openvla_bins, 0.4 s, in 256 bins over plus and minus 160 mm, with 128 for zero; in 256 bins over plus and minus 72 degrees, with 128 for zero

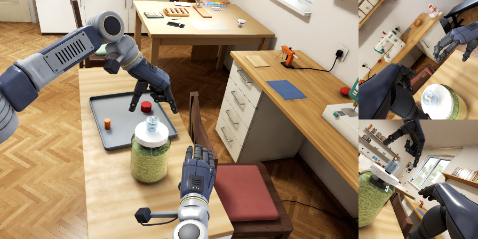R 26 135 740, -1 9 100, 16 -98 9, 96, tips 15 -12 123, 21 106 124, 4 106 125, -13 107 122, -28 104 102. L -68 -29 758, -8 77 63, -100 -4 -8, 70, tips 15 10 124, 16 -105 124, 5 -45 79, -10 -40 66, -21 -39 60. Base. Camera 1581, 12 -78 -62

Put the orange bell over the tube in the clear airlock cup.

128 128 128 128 128 128 255 128 128 128 128 128 128 128 128 128 128 128 128 128 128 128 128 128 128 128 128 128 181 128 125 129 128 131 129 129 129 126 128 128 128 128 128 128 128 128 128
